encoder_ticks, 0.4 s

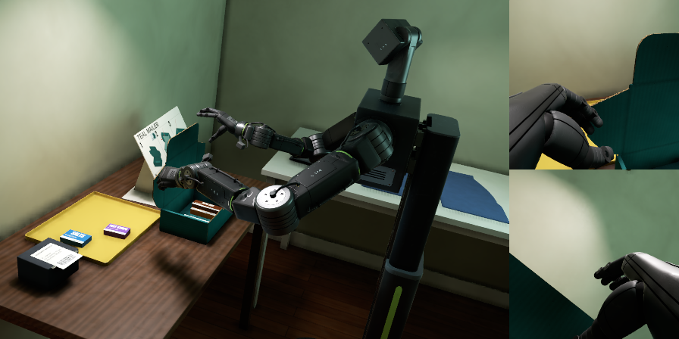R joints 38 20 -52 103 -42 -59 71, 636 -51 341, 85 -1 -52, 52 -1 85, 81, tips 13 -10 103, 18 89 104, 3 90 105, -11 90 102, -24 88 86. L joints 48 52 -58 91 66 -26 49, 623 193 232, 18 -66 -73, -98 -10 -16, 24, tips 13 -21 105, 18 -58 105, 3 -58 106, -10 -59 103, -23 -60 92. Torso joints 819. Base. Camera 31 1442 913, 24 -88 -40, -94 -32 13
2480,2270,1452,3220,1573,1376,2861,81,13,-10,103,18,89,104,3,90,105,-11,90,102,-24,88,86,2589,2644,1384,3079,2799,1755,2605,24,13,-21,105,18,-58,105,3,-58,106,-10,-59,103,-23,-60,92,819,0,0,2048

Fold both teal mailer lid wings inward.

2527,2153,1413,2957,1412,1465,3033,81,13,-10,103,18,89,104,3,90,105,-11,90,102,-24,88,86,2600,2521,1396,2832,2894,1837,2622,24,13,-21,105,18,-58,105,3,-58,106,-10,-58,103,-23,-60,92,819,0,0,2048
